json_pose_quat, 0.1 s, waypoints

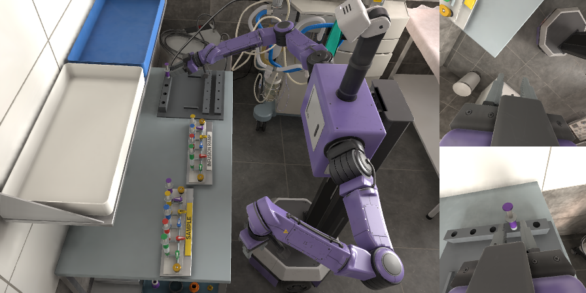R 675 -465 79, 87 2 -50, 2 -100 0, 32. L 356 441 162, 0 0 -100, -86 -52 0, 38. Camera 496 864 1159, -3 -63 -78, -100 0 4
{"right": {"position": [0.675, -0.465, 0.079], "rotation": [0.005, -0.865, -0.010, -0.502], "gripper": 0.032}, "left": {"position": [0.356, 0.441, 0.162], "rotation": [0.001, -0.871, 0.492, -0.002], "gripper": 0.038}}

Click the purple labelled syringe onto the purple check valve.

{"right": {"position": [0.695, -0.463, 0.067], "rotation": [0.009, -0.866, -0.012, -0.499]}, "left": {"position": [0.357, 0.441, 0.162]}}
